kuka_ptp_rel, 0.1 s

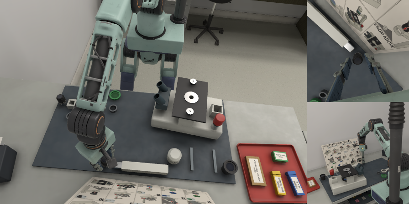R joints 10 54 2 66 -2 59 -69, 654 -98 66, 0 0 -100, 87 -49 0, 47. Torso joints 358. Base. Camera 862 56 767, -56 -1 -83, -9 99 5

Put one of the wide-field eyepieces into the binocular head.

GRIP(27.6)
